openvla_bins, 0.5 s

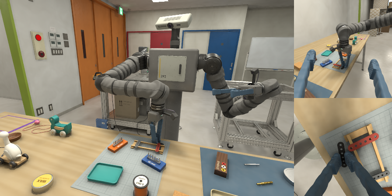R 46 208 741, -2 96 30, -53 24 -81, 9. L 362 -25 715, -99 10 -13, -14 -9 99, 124. Camera 430, 2 -96 -30

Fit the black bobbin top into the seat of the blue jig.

126 88 100 128 131 129 9 128 128 128 128 128 128 255
